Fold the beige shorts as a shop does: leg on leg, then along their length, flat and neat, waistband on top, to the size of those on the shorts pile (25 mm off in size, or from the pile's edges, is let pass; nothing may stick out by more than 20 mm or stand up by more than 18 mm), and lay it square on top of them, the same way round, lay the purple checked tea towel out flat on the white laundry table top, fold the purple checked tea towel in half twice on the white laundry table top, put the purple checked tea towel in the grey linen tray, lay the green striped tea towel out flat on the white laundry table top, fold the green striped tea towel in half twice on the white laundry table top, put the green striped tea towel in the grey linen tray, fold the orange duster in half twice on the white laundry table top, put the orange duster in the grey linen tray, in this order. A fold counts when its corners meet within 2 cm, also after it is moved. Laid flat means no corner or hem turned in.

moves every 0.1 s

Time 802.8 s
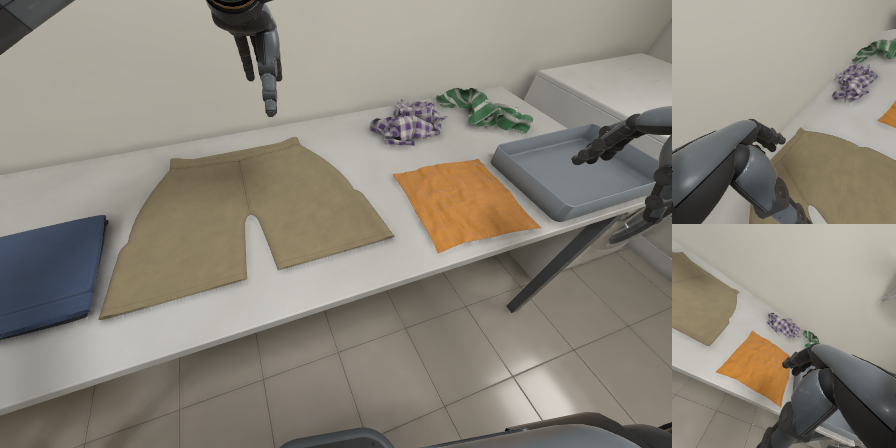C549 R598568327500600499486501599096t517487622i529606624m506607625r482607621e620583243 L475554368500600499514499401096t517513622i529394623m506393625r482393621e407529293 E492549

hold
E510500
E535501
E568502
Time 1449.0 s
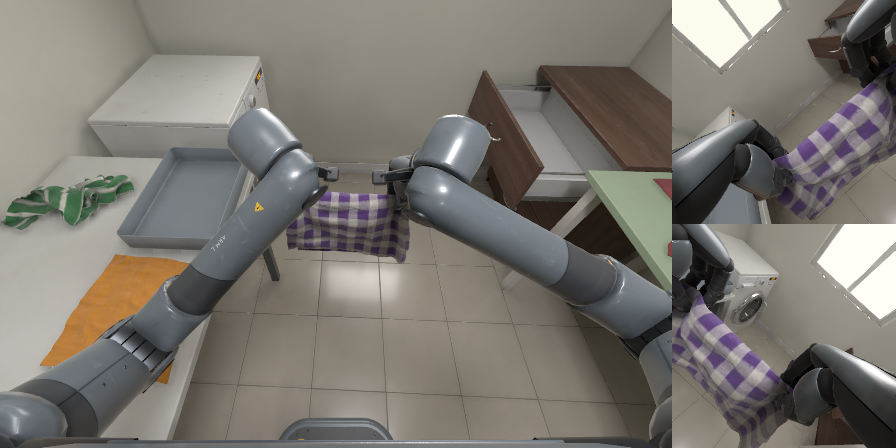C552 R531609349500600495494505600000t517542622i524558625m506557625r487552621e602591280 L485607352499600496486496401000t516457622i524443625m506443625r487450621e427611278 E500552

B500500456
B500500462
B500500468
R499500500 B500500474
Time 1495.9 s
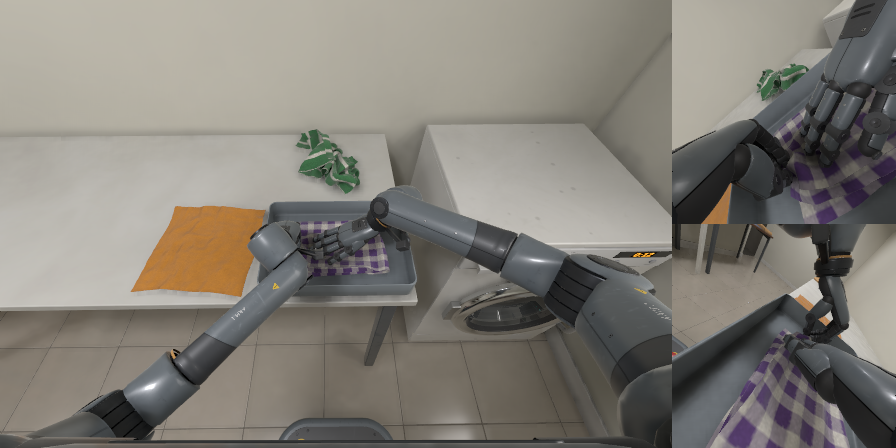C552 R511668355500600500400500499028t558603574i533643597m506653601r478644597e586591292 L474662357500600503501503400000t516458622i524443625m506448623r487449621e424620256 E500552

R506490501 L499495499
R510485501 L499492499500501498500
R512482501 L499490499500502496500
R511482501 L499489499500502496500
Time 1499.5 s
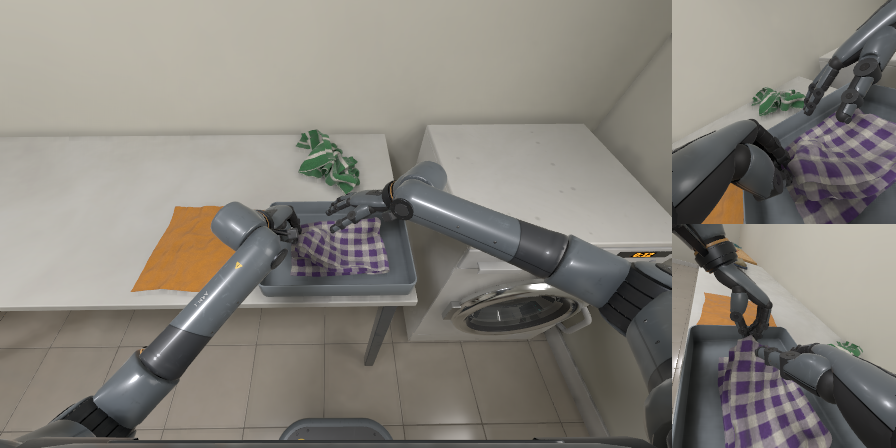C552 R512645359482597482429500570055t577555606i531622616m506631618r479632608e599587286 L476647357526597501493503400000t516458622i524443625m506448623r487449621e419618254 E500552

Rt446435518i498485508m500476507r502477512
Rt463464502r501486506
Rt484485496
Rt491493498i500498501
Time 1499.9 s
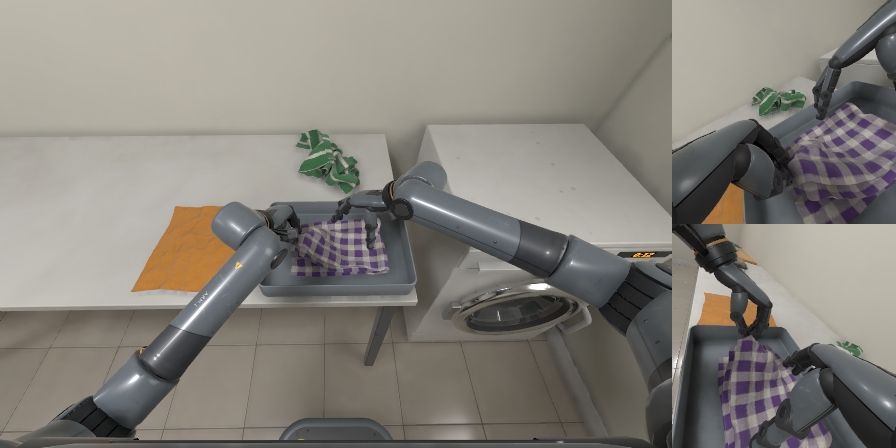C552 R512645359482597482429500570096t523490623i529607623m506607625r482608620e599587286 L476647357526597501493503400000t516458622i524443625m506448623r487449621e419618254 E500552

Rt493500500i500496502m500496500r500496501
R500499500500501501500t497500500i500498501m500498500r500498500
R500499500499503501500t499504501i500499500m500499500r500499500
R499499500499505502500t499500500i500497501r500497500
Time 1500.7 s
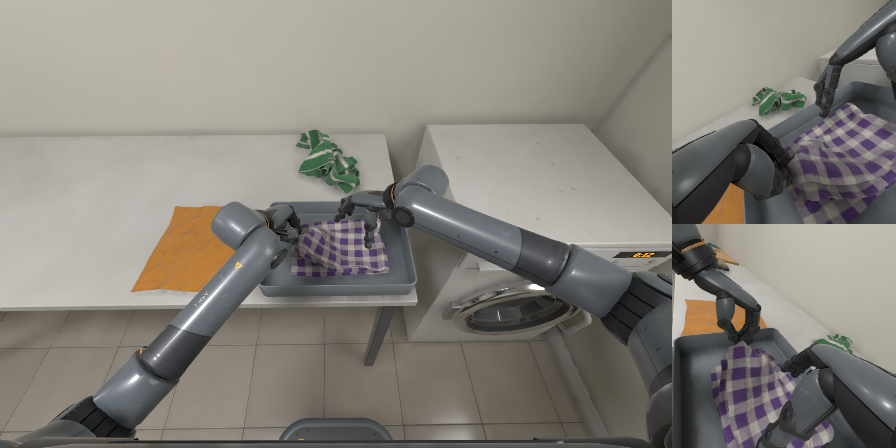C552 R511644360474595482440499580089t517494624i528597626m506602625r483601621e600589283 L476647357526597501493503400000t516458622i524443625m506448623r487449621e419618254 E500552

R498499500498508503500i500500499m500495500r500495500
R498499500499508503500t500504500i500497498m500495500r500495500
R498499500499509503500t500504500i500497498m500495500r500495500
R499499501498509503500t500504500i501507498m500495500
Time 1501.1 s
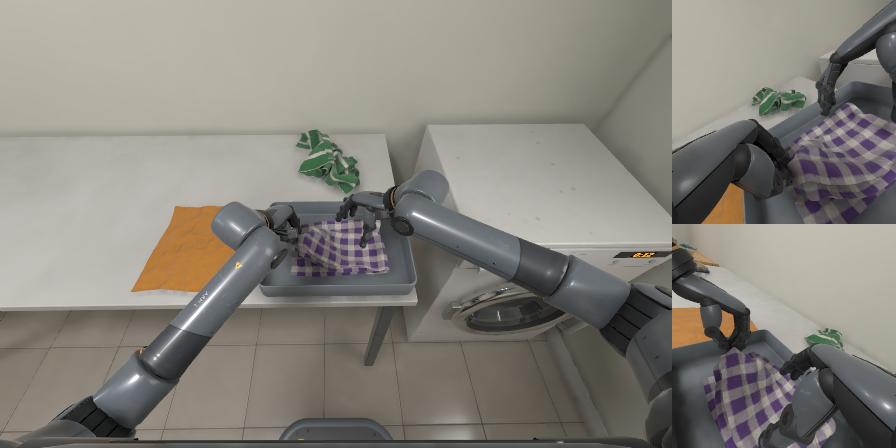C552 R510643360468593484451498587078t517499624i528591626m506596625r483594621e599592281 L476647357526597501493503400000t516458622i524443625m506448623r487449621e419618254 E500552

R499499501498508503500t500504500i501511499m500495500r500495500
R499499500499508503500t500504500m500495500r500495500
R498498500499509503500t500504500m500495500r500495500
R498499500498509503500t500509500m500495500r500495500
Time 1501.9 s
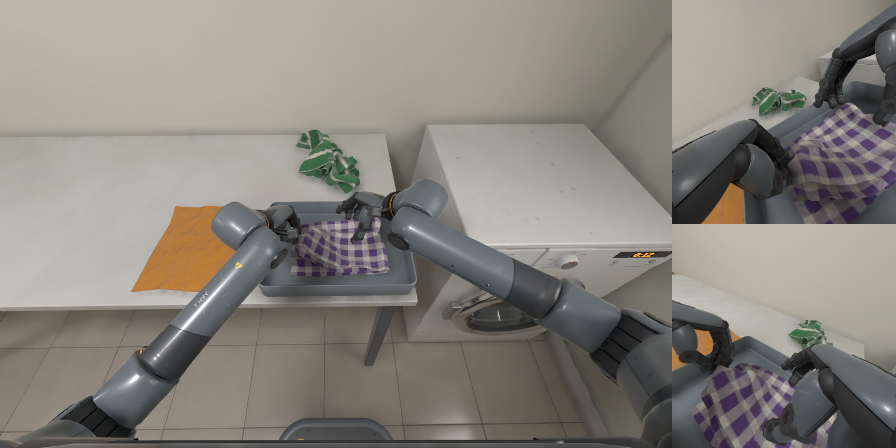C552 R509642360456589488473499596068t517509624i529602625m506585625r484583621e598599275 L476647357526597501493503400000t516458622i524443625m506448623r487449621e419618254 E500552

R499499500499504501500t500503500m500495500
R500500500499502501500
R500500500t499503500r500499500
hold
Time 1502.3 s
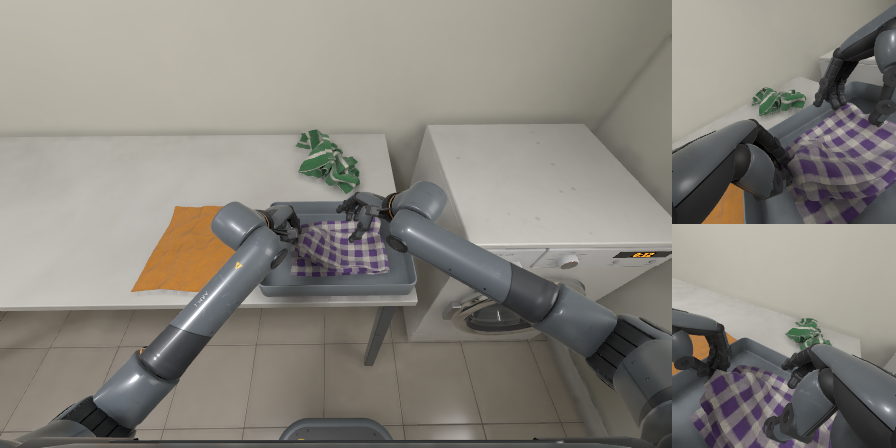C552 R508642360454588489478500598062t517512624i529602625m506579625r485579621e597600274 L476647357526597501493503400000t516458622i524443625m506448623r487449621e419618254 E500552

Rt500503500
Rt500500499i500499501m500499500r499506500
Rt501508499i500494501m500497499r500505500
Rt500499500i500499500m500499500r500499500
Rt500501500i500496499
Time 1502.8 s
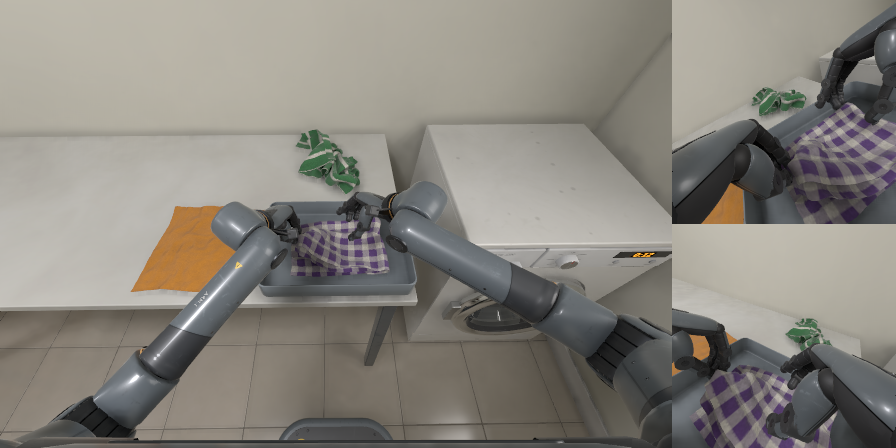C552 R508642360454588489478500598052t517517623i528596627m506577624r484583621e597600274 L476647357526597501493503400000t516458622i524443625m506448623r487449621e419618254 E500552

Rt500498500i500495498m500501500
Rm500501500
Ri499493499
Ri499490500
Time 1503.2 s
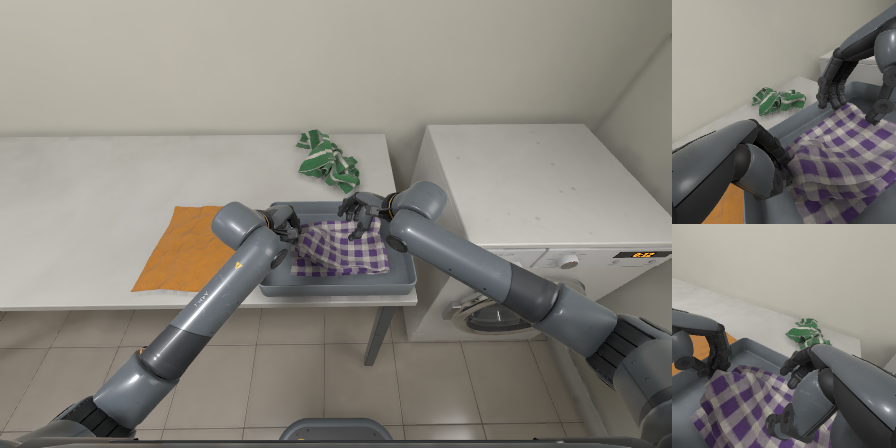C552 R508642361454588489478500598052t517515623i528590625m506578624r485579621e597600274 L476647357526597501493503400000t516458622i524443625m506448623r487449621e419618254 E500552

Rt500501500i500497500
Rt500512499i500495500m500497499
R500499498500500499500t500498500i500496500m500502500r500501500
R501498496499500497500m500502500
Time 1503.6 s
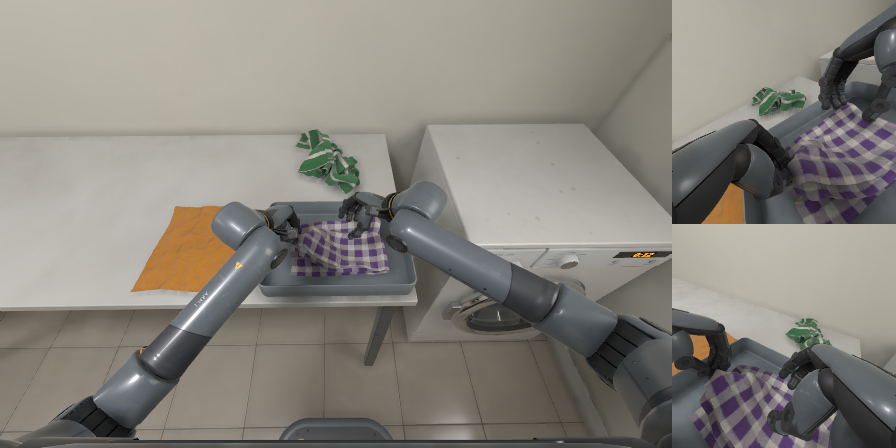C552 R508642360454588489478500598042t517521623i527583625m506577624r485579621e597600274 L476647357526597501493503400000t516458622i524443625m506448623r487449621e419618254 E500552

R503497492498499496500t500490501i500499500m500506501r500504500
R504496489498498494500i500501500
R504495487497498493500t500494500i500504500m500505500r500505500
R503494487497498493500
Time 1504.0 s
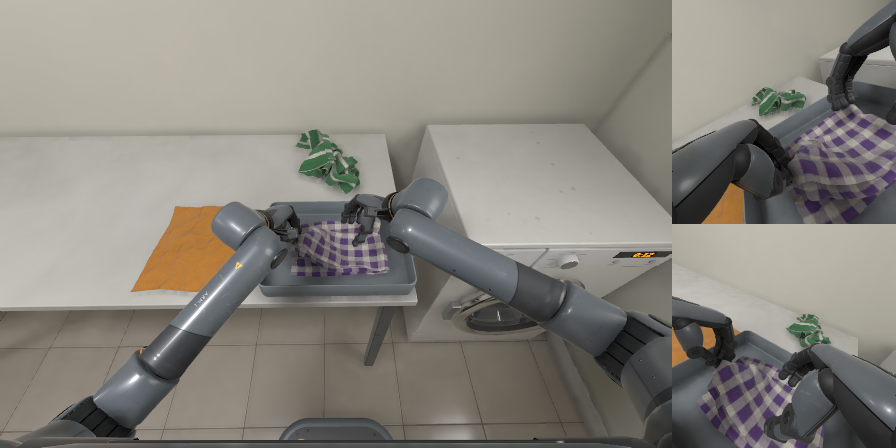C552 R510640356462591486476505597055t517511624i527582625m506583625r484583621e599598274 L476647357526597501493503400000t516458622i524443625m506448623r487449621e419618254 E500552

R503495487497497492500t500495500i500504500m500504500r500504500
R504495487497497492500t500496500i500504500m500504500r500504500
R504495488497498493500t500496500i500504500m500504500r500504500
R503496489497498494500t500496500i500504500m500504500r500504500e504491505
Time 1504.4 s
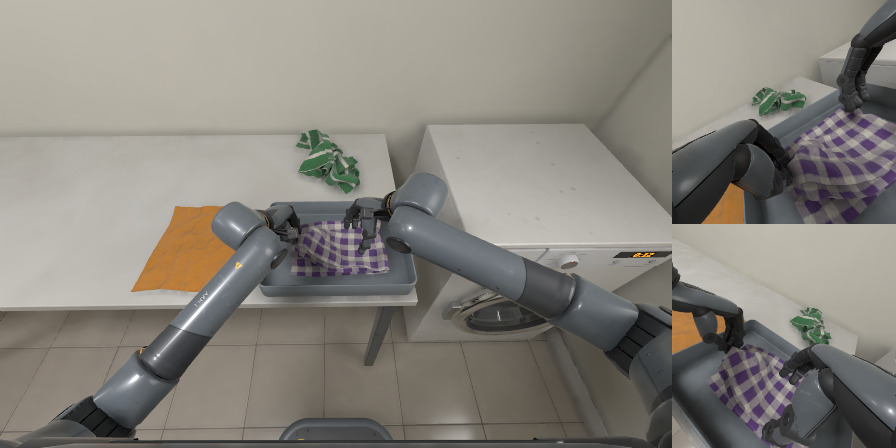C552 R512638350473594481474512596065t517506624i527587625m506588625r484588621e601595276 L476647357526597501493503400000t516458622i524443625m506448623r487449621e419618254 E500552

R502496491498498495500t500496500i500504500m500504500r500504500
R502497493498499496500
hold
R500499499
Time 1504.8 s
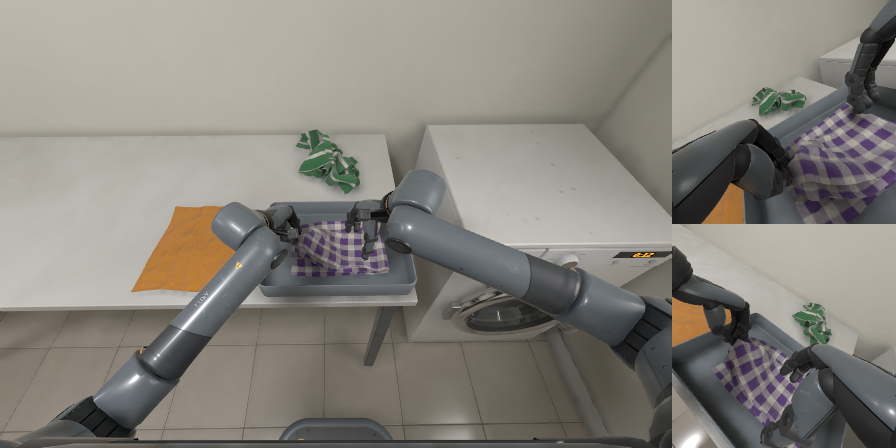C552 R513637347479595478473516595072t517503624i528591625m506591625r483592621e602593277 L476647357526597501493503400000t516458622i524443625m506448623r487449621e419618254 E500552

hold
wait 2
Rt505502501i500503499
Rt531519500i501514497m500509500r500504500
Rt553545487i503533487m500531497r498519497
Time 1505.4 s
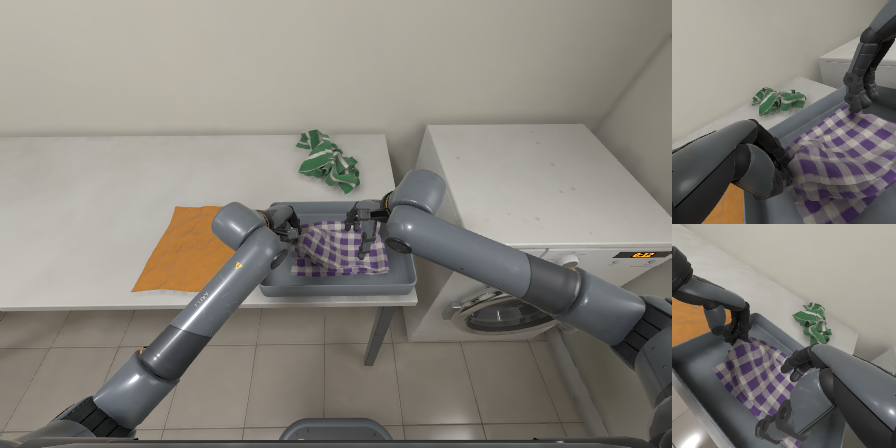C552 R513637347479595477473517595071t534510625i528599623m506596625r483594621e601593277 L476647357526597501493503400000t516458622i524443625m506448623r487449621e419618254 E500552

Rt552569469i504540481m500545489r497530492
Rt520579454i504533480m500549479r496545479
Rt489563460m500528484r496534480
Rt480536477i501507493m500513489
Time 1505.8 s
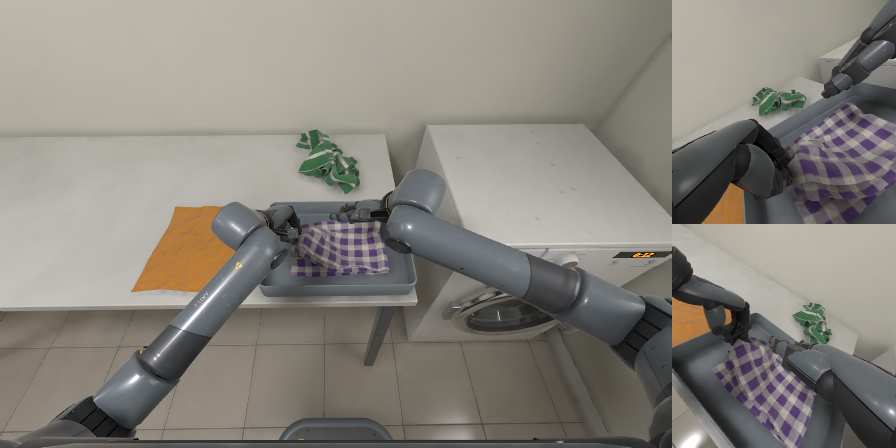C552 R513637347479595477473517595030t569595578i533637603m506647607r479640602e601593277 L476647357526597501493503400000t516458622i524443625m506448623r487449621e419618254 E500552

Ri501506494m500506493r499506493
Rt494504498i501505494r500503496
R500500497500499499500t497502499
R500500492500499498500i500502497
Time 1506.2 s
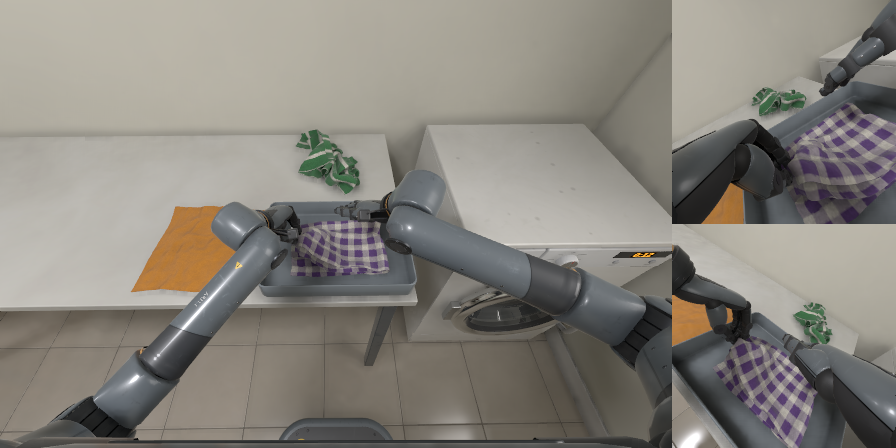C552 R513637346480595477473517595027t559603574i533641599m506652602r478644597e602593277 L476647357526597501493503400000t516458622i524443625m506448623r487449621e419618254 E500552

R500500487499500497500i500502497
R499500482498500497500
R499500480498499496500
R499501480498499496500
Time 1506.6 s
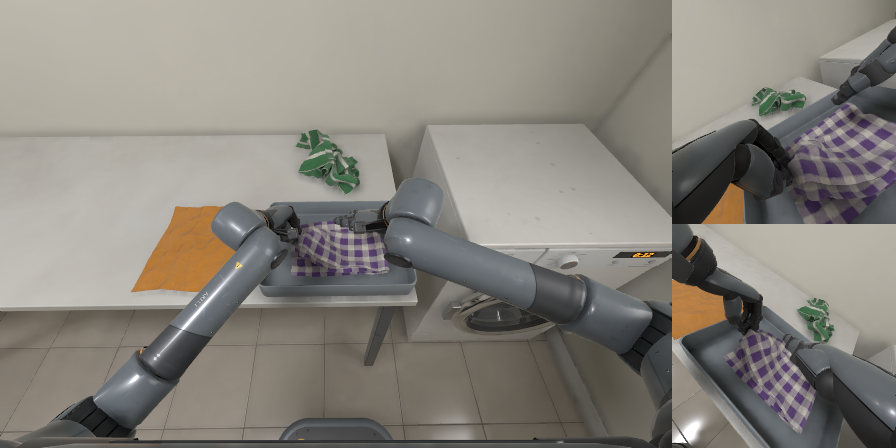C552 R513637338485596475473520594027t558603574i533641599m506652602r478644597e603593276 L476647357526597501493503400000t516458622i524443625m506448623r487449621e419618254 E500552

R498501481498499496500
R498501481498499495500
R498501482499499495500
R498500483499499496500
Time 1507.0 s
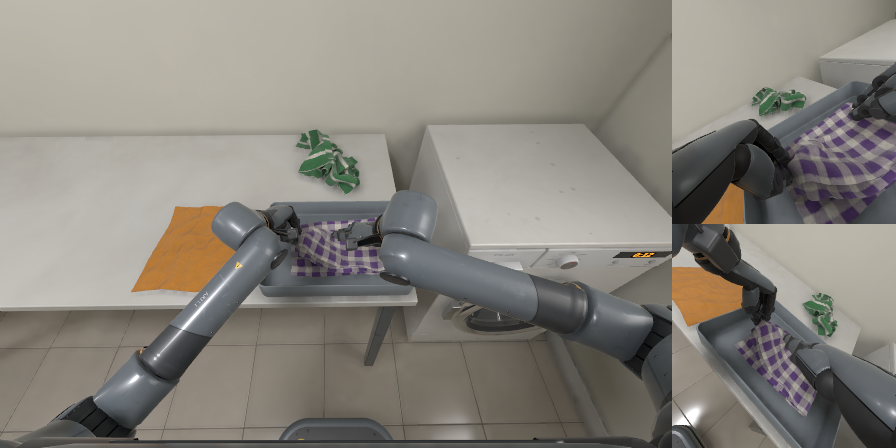C552 R513638330492596473474524593027t558603574i533641599m506652601r478644597e603593275 L476647357526597501493503400000t516458622i524443625m506448623r487449621e419618254 E500552

R498501484498500496500
R497501485497500496500
R496502486497499497500
R494504486497499498500
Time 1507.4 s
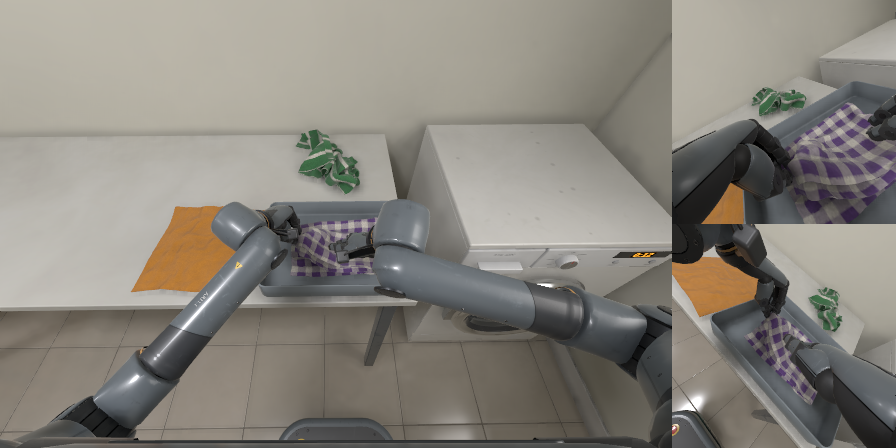C552 R511638323497595469474529592027t558603574i533641599m506652601r478644597e602594275 L476647357526597501493503400000t516458622i524443625m506448623r487449621e419618254 E500552

R492507486496499499500
R490509487496500499500
R488511488497500499500
R486511489497499499500
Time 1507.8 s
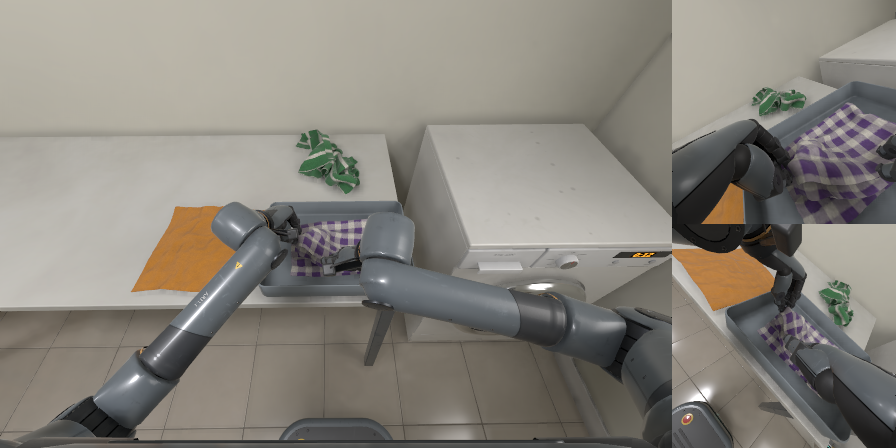C552 R507643317499593464474534590027t558603574i533641599m506652601r478644597e598597276 L476647357526597501493503400000t516458622i524443625m506448623r487449621e419618254 E500552

R485511491496499499500
R486511494496500499500
R486511495
R485511497499500500500e489504506
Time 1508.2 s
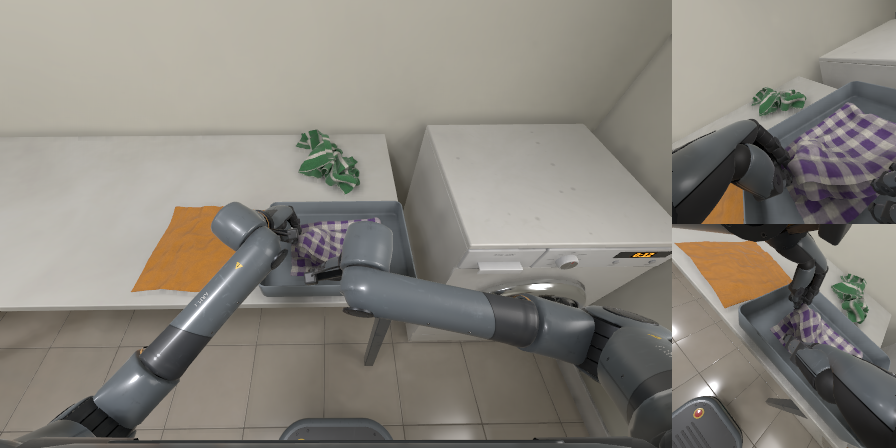C552 R500647314500592460474539589027t558603574i533641599m506652601r478644597e592601278 L476647357526597501493503400000t516458622i524443625m506448623r487449621e419618254 E500552

R485510499
R485510499
R485511499
R484510499
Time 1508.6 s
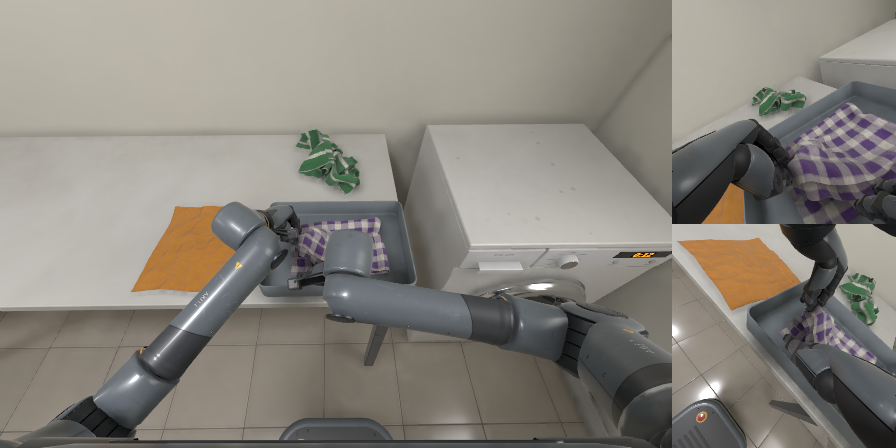C552 R493652314500592460474539588027t558603574i533641599m506652601r478644597e587603280 L476647357526597501493503400000t516458622i524443625m506448623r487449621e419618254 E500552

R485509500
R488509501501500500500
R490507502
R493505502501500501500
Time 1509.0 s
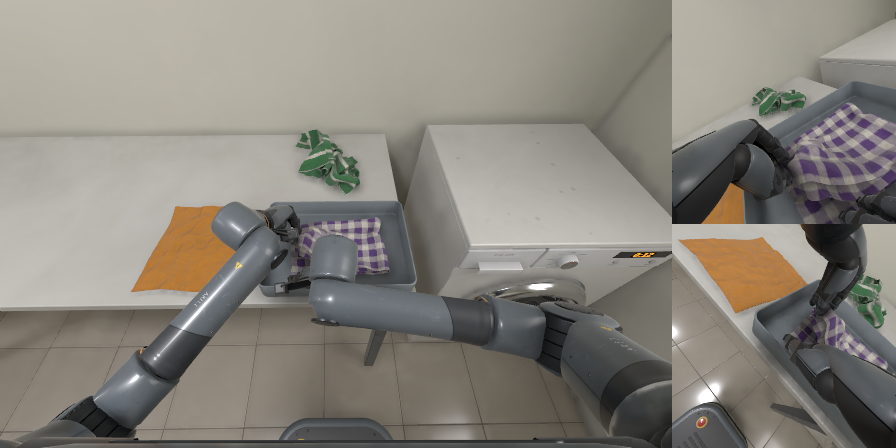C552 R488656315500592461474538589027t558603574i533641599m506652601r478644597e582605281 L476647357526597501493503400000t516458622i524443625m506448623r487449621e419618254 E500552

R496503501501500501500
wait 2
R500500500
hold
R499500500
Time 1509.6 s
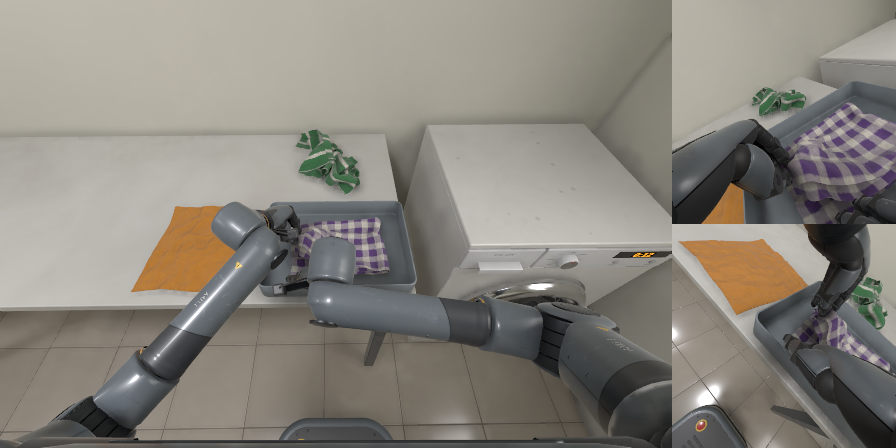C552 R487656315500592461474537589027t558603574i533641599m506652601r478644597e581605281 L476647357526597501493503400000t516458622i524443625m506448623r487449621e419618254 E500552

R497501500
R494503501501501500500
R492504502502501500500
R493504502503501501500
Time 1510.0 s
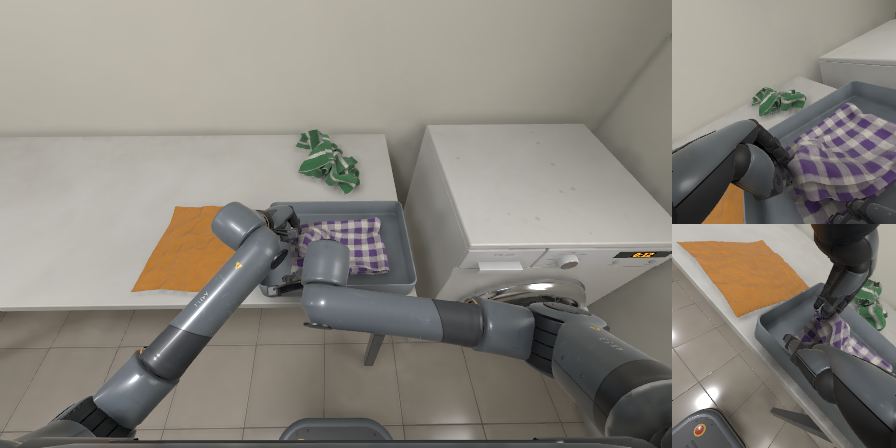C552 R485657315499593462475536590027t558603574i533641599m506652601r478644597e579606282 L476647357526597501493503400000t516458622i524443625m506448623r487449621e419618254 E500552

R497505502503501501500
R499506503504500501500
R499506505506500502500
R499506507506501502500
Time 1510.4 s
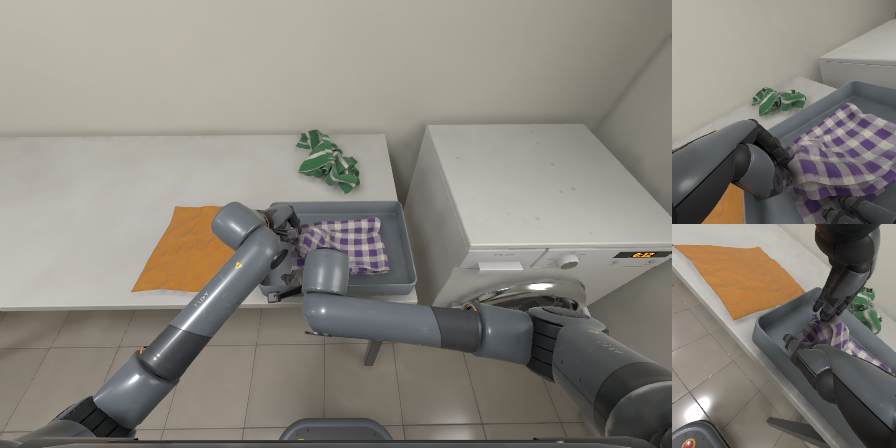C552 R484660318497595470475528592027t558603574i533641599m506652601r478644597e579607281 L476647357526597501493503400000t516458622i524443625m506448623r487449621e419618254 E500552

R499506507506501501500
R500506507506501501500
R500506507506501502500
R501505507506500502500
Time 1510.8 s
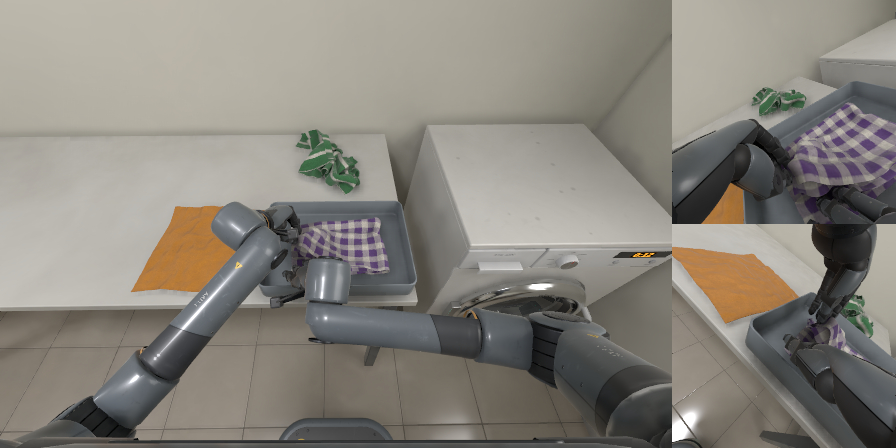C552 R483663321494598479475519595027t558603574i533641599m506652601r478644597e579607279 L476647357526597501493503400000t516458622i524443625m506448623r487449621e419618254 E500552

R502505507506500501500
R502505507506501501500
R502505506506501502500
R503505506505501502500
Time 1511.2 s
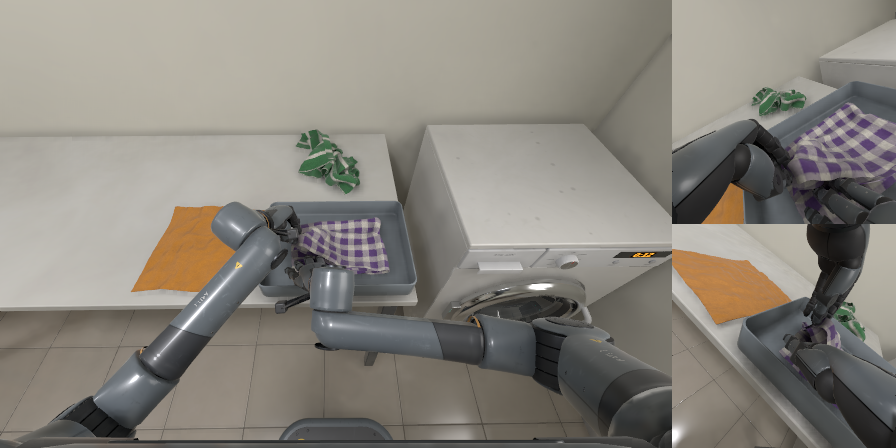C552 R484665325492599487476510596027t558603574i533641599m506652601r478644597e580608277 L476647357526597501493503400000t516458622i524443625m506448623r487449621e419618254 E500552

R503504506504501501500
R502502505504500501500
R502502504503500501500e503498501
hold
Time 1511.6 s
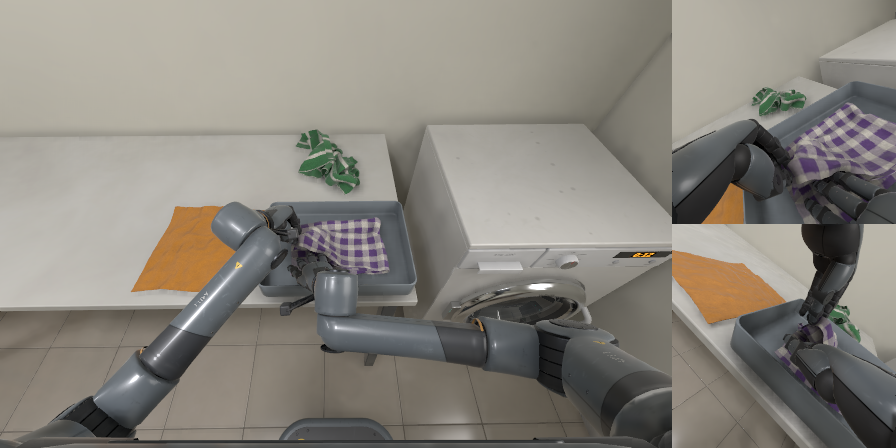C552 R485666327491599492476505597027t558603574i533641599m506652601r478644597e581608277 L476647357526597501493503400000t516458622i524443625m506448623r487449621e419618254 E500552

R500500501501500500500
hold
R500500500
hold
L500499500
L501497500
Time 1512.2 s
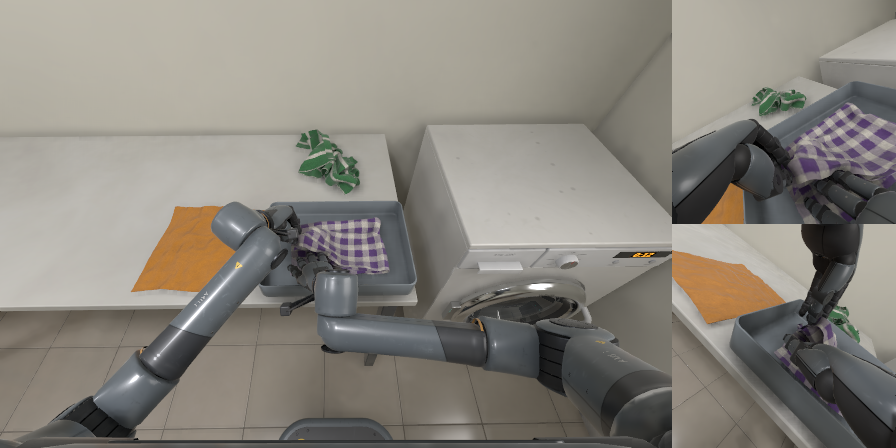C552 R485666327491599493476505597027t558603574i533641599m506652601r478644597e582608277 L476647357526597501493503400000t516458622i524443625m506448623r487449621e419618254 E500552

L501495500
R500501499 L502493500
L502492500
L502492500
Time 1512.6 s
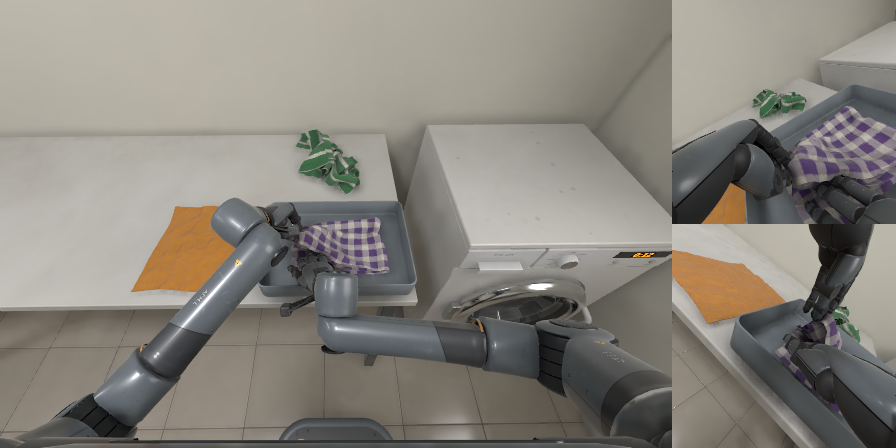C552 R485667327491599493476505597027t558603574i533641599m506652601r478644597e582608277 L477644357526597501493503400000t516458622i524443625m506448623r487449621e419618255 E500552

R501501500 L503492501
L503492501
R500501499 L502492500
R500501499499500500500 L502493500
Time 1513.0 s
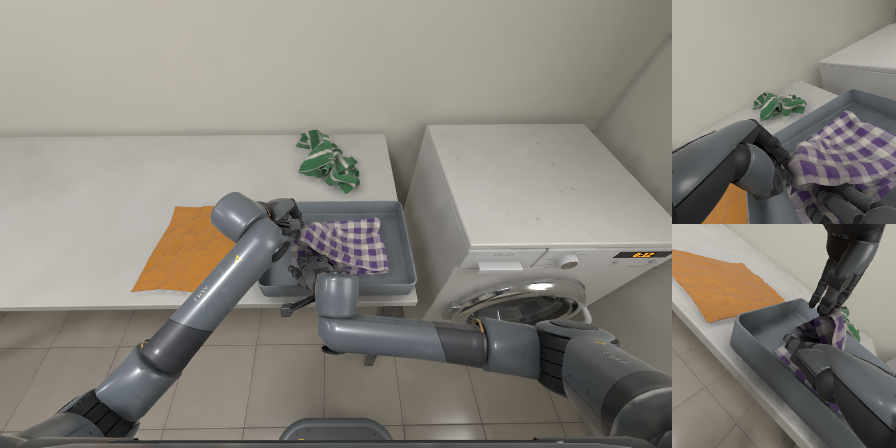C552 R485667327491599493476505597027t558603574i533641599m506652601r478644597e582608276 L478641357526597501493503400000t516458622i524443625m506448623r487449621e419618256 E500552

L502494500
L501496500
L500498500
L500499500
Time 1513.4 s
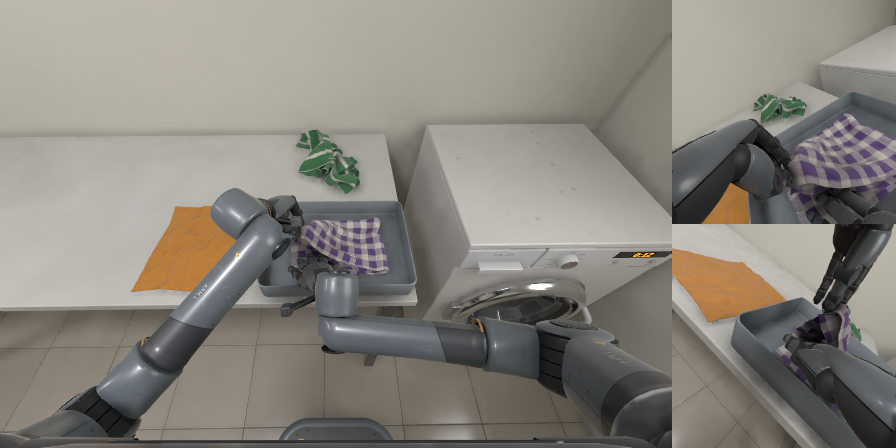C552 R485667327491599492476506597027t558603574i533641599m506652601r478644597e582608277 L478639357526597501493503400000t516458622i524443625m506448623r487449621e419618257 E500552

hold
hold
R503500500
R505500500 L501501499
R508499500 L501502499501500500500
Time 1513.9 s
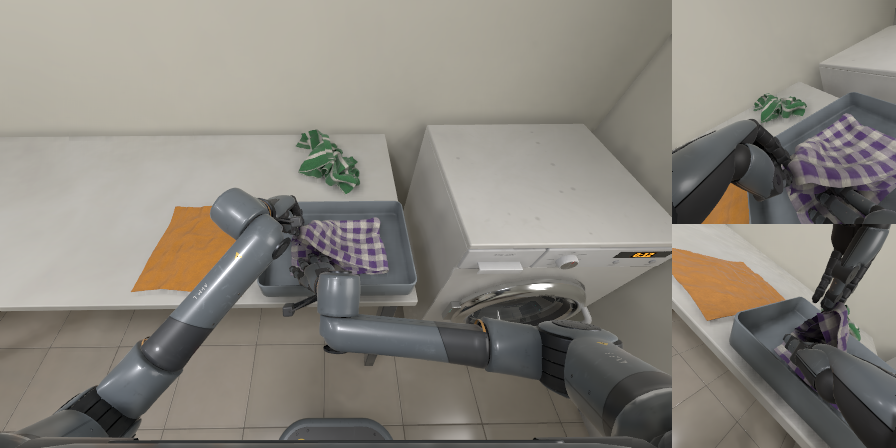C552 R486667327491599492476506597027t558603574i533641599m506652601r478644597e583608276 L478639357526597501493503400000t516458622i524443625m506448623r487449621e420618257 E500552

R511499501 L502502499
R512499501 L502502499
R512500500 L501503499
R511500500 L501503499
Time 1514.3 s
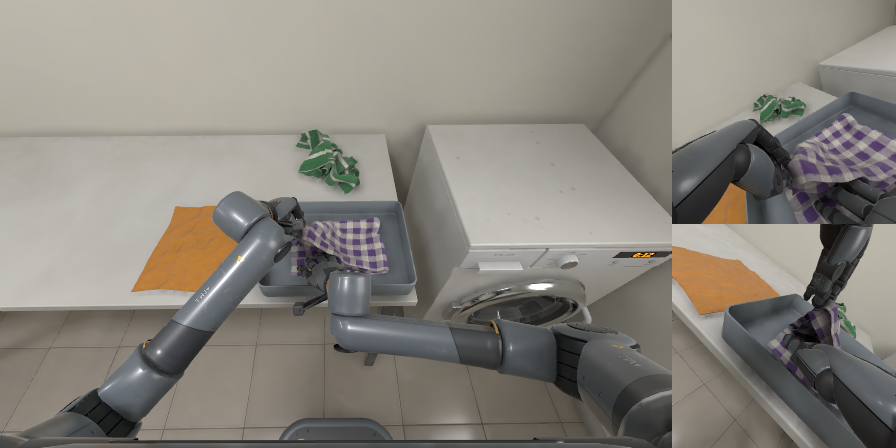C552 R491667327491599492476506597027t558603574i533641599m506652601r478644597e587607275 L479640356526597502493504400000t516458622i524443625m506448623r487449621e420618256 E500552

R511500501501500500500 L501502499
R511499501 L501502499
R512500501 L502503499
R512500501 L502503499
